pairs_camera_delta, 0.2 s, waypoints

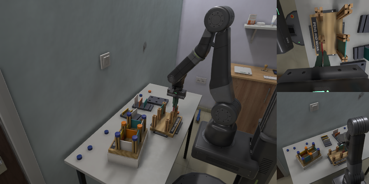R 239 89 1128, -1 88 48, -88 -23 41, 3. Base. Camera 747, 1 -88 -47

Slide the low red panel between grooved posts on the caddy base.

position x=+0 y=+6 z=+3 rotation rx=+0.1 ry=+0.0 rz=+0.1 grip=+1 | base forward=+1 left=+0 turn_left=+0.0
